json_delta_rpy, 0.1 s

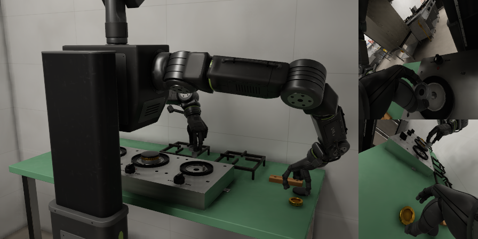R 325 -491 56, -1 0 -100, 34 94 0, 58, tips 12 4 105, 20 74 106, 5 74 105, -8 33 55, -18 33 50. L 326 -121 146, 0 0 -100, 68 73 0, 37, tips 12 -14 104, 20 -63 105, 5 -64 105, -8 -35 47, -18 -35 43. Base. Camera -734 -637 521, 86 47 -22, 48 -88 -1

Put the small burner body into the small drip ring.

{"left": {"position": {"x": 0.1, "y": -0.1, "z": -5.7}, "rotation": {"roll": -0.1, "pitch": -0.2, "yaw": -1.4}, "grip": 0.27}}
